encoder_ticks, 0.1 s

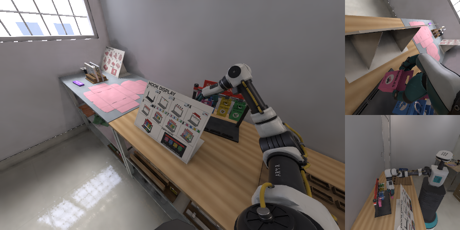R joints 41 70 94 90 -93 -38, 478 -499 191, 8 -10 -99, 70 72 -2, 52, tips 15 13 124, 24 80 125, 7 79 125, -11 43 56, -22 41 51. Torso joints 250. Base. Head -31 33. Camera 126 -52 539, 65 -43 -62, -51 -86 6
2516,2840,3116,3072,989,1619,52,15,13,124,24,80,125,7,79,125,-11,43,56,-22,41,51,250,0,0,2048,1697,2418

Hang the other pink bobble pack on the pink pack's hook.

2550,2752,3150,2906,990,1679,36,16,23,124,24,77,125,7,73,124,-11,43,56,-22,41,51,250,0,0,2048,1697,2418
